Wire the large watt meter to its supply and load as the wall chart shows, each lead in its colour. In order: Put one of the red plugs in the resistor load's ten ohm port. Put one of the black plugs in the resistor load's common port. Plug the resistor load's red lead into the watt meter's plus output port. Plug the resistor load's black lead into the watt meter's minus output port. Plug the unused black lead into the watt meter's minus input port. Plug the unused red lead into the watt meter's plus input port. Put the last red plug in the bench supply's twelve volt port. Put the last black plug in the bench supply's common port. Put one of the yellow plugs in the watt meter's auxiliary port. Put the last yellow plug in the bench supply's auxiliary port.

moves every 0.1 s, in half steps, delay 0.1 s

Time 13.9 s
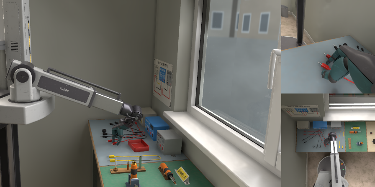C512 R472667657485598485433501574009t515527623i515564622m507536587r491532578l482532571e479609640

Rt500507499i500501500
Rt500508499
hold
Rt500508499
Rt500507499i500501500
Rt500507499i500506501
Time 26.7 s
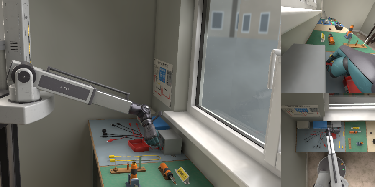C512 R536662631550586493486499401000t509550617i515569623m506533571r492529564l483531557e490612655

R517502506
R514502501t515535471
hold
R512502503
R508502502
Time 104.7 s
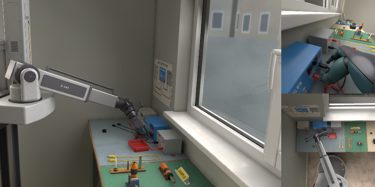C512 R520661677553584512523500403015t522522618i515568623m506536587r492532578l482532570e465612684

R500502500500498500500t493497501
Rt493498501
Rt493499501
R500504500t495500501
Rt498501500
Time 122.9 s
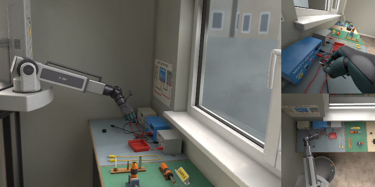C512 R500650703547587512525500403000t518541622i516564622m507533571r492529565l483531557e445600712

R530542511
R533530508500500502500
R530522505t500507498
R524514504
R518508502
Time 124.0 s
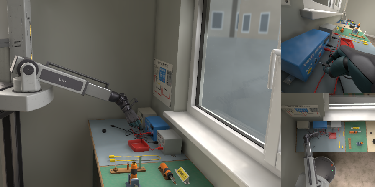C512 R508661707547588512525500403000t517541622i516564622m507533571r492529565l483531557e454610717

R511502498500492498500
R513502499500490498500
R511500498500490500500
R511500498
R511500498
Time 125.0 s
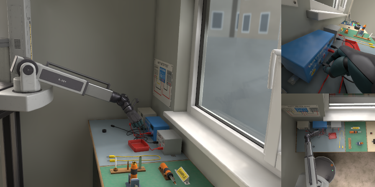C512 R512662708546587515532500405000t517541622i516564622m507533571r492529565l483531557e456610715

hold
hold
R504500501502508500500
R508500502502516499500
R510502502500518500500t502509497i501492499
R510502502500514500500t503511496i501490498m500500499r500500498l501500500
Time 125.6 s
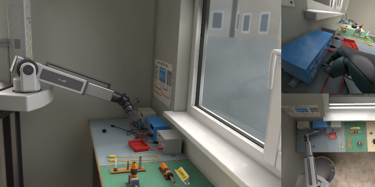C512 R513662708548587512525500403000t516541622i516564622m507533571r492529565l483531557e458610717

R508500502500508500500t504512495i502487497
Rt504514494i502485497
R504500501t504516493i502484496
Rt505517492i503482495
Rt505520490i503480494
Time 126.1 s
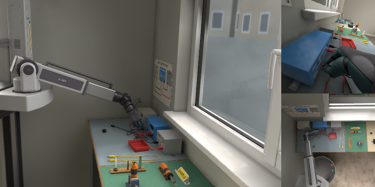C512 R514662708548587509520500402000t516542622i516563622m507533571r492529564l483531557e460611719

R506500501500502500500t507533479i507465485m500500501r499500499l500500502
Rt510545463i512451470
R505502503500504500500t510545463i512451469m500499500l501500501
R507502504500506500500i512450469m500499499
R509502504502514499500t509542466i512449468r500500498l501500500
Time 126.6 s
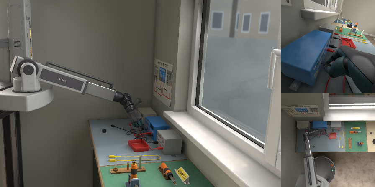C512 R514662709548587508517499401000t517545620i515564622m507533571r492529565l483531557e461611721

R511502505502522499500t509541467i513447467m500500499
R513502505500528500500
R515502506500532500500
R515502506500528500500t511540469
R518502504500520500500
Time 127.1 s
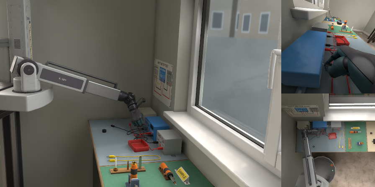C512 R516662710549587496491500400000t513548619i515567623m507533571r492529564l483531557e470612729

R518504504500510500500t513537470i514444465
R519504507
R519504507
R519504509t512537468i512444468
R519502509
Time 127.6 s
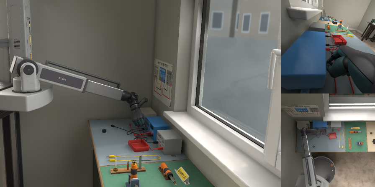C512 R517662711548587493486500401000t511551617i515570623m506533571r492529564l483531557e473612731

R519502509t513535471m501499499
R516502504
R515502499
hold
R512502503
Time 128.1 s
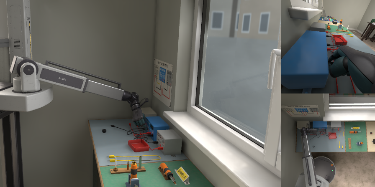C512 R518662711549587493486500401000t509553615i515572623m506533570r492529564l483531557e474612732

R508502500
R505502497500494500500
R505502497
hold
hold
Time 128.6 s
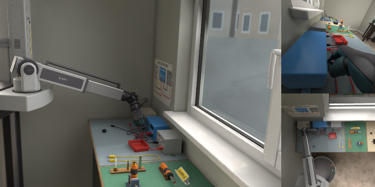C512 R518662711549587493488499401000t509553616i516571623m506533570r492529564l483531557e473612731

Rt508522486i505461487r500500499
Rt501504498i500493499m501500500r500500499
Rt500500499i500501500m500501500r499500500l499500500
Rt501501499m500500499r499500500l499500500
R506502501502498500500t501501499i500501500m500500499r500500499l501500500
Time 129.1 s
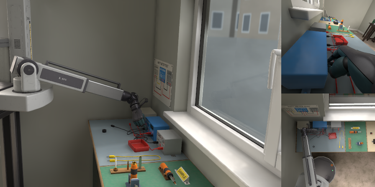C512 R518662711549587494488499401000t509550617i516572623m506533571r492529564l482530557e473612731

R502500499t500501499i500501500m501500500r501500500l501500500
Rt500498500i500504500
Rt500497500i500504500
Rt500498499i500502500
Rt501495501i500499500m500500503r499500503l500500503
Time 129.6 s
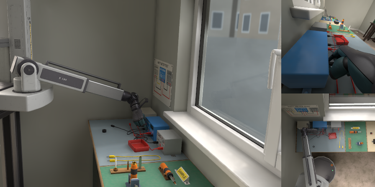C512 R518662711549587495489500401000t510547617i516577623m506533570r493529564l482530556e473612730

Rt502489504i499498500m500501510r499501507l500500505
Rt503484505i499497500m500501507r499501505l500501510
Rt504484505
R502500500t505484504i500497500m500501503r500501503l500501506
Rt507484504i500497500m500501503r500501503l500501502
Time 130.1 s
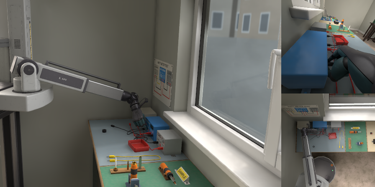C512 R518662711548587494489500401001t509538619i515574623m506534578r492530571l482531565e473612730

R502500499500494500500t508484504i500497500m500501503l501501502
R497500493500478500500t509485504i500497500m500501503r500500502
R493500488500466500500t509485504
R488498483500460498500t509488503m500500502
R484498482500464498500i500499500
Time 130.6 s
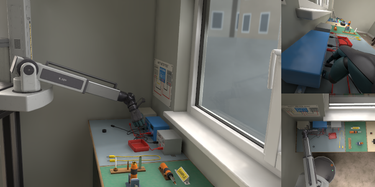C512 R516662709549587503507500400014t515524622i515570623m506535582r492531575l482532567e467611726

R481500483500476500500t500502500i500498500m500500502l500500501
R482500490500486500500t496507499m500501502r500500501l500500502
Rm500501503r500501502
Rl500501502
Rl500501502
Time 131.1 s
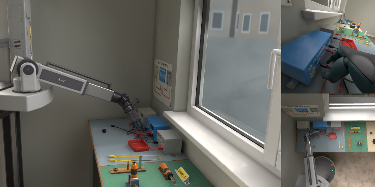C512 R512662707548587511524499403011t515526622i515568623m506536586r492531577l482532569e458611717

hold
Rm500500501
hold
R499500498
R495502497502500500500
R491502496502502500500t500504500i500496500
R491502496t500504499i500495500
R492502498t501513496i502486497m500499497r500499498l501500499
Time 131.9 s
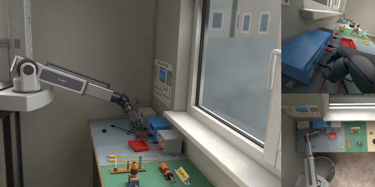C512 R511662707548587511523500403009t515528622i515567623m506536587r492532578l482532570e457611717

Rt500502500i500499500m500501500r499500500l500500501
Rt500507498i501493498m500500499r500499499l501500500
Rt501512496i502487496m500499496r500499496l501499497
Rt502523490i504475491l502499496
Rt503524488i505473488m500498496r500499496
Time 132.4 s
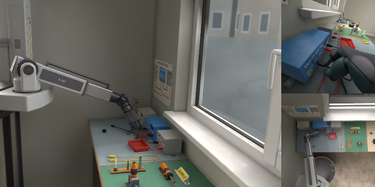C512 R510662707548587511522500403000t516540619i517557621m506535583r492531576l482532568e456611717

Rt503525487i505472486m500499496r500499496l502500496
Rt503526487i505471486m500499496r500499496l501500496
R506502501t503523489i505474488m500499496r500499496
R510502502500502498500t502521490i504476489m500499496r500499496l501499496
R512502503500508498500t502518492i504479491m501499496r500499496l501500496
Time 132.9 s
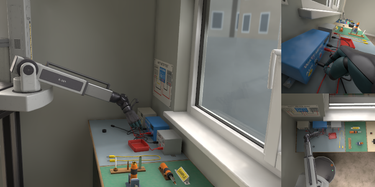C512 R510662707548587511522500403000t515541620i517556621m506534578r492529571l483531562e456611717

R512502503500510500500t502513496i503484495m501499496r500499496
R512502503t502509497i502489496m500499496r500500496l500500498
R512502503502502500500t503514494i503482493m500499496l500500499
R512502503502506499500t505525488i505472487m500500498
R513502505500512498500t506528485i507468484m500500498r500501498
